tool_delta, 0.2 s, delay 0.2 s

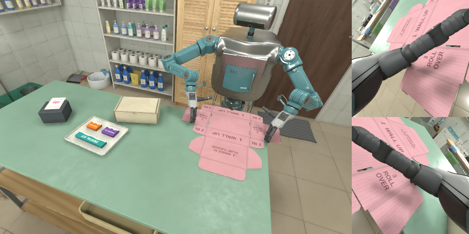R 118 666 854, 0 100 9, 3 9 -100, 89, tips 122 2 32, 20 103 125, 4 108 125. L 535 665 701, 7 100 6, 76 -9 64, 88, tips 122 -1 32, 22 -100 126, 2 -107 125. Base. Camera 1465, 2 63 78, 100 -3 0

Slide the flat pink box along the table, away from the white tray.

R504486505502500503490t500499499i503497501m499486503 L502503504499500502505t500500500i498490496m505503501 B500500500
